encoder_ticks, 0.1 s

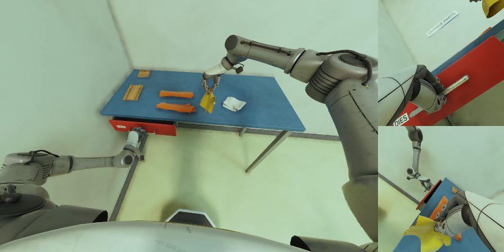R joints 87 38 -76 70 122 -61 -50, 735 -37 324, 0 2 -100, -1 100 2, 0, tips 17 41 135, 25 54 136, 6 54 136, -12 52 131. L joints 27 58 -84 76 -74 -61 158, 617 379 41, 78 -1 -63, -63 0 -78, 0, tips 18 -45 132, 25 -55 134, 6 -53 133, -11 -57 130. Torso joints 793. Base. Head 6 50. Camera 137 11 738, 63 7 -77, 11 -99 0
3032,2480,1187,2841,3433,1356,1482,0,17,41,135,25,54,136,6,54,136,-12,52,131,2354,2711,1097,2911,1201,1358,3844,0,18,-45,132,25,-55,134,6,-53,133,-11,-57,130,793,0,0,2048,2117,2618

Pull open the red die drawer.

3033,2482,1186,2846,3432,1357,1484,0,19,61,128,23,43,131,6,47,133,-12,51,131,2354,2725,1085,2937,1209,1340,3834,0,23,-83,109,19,-32,121,5,-46,128,-11,-54,128,793,0,0,2048,2118,2618
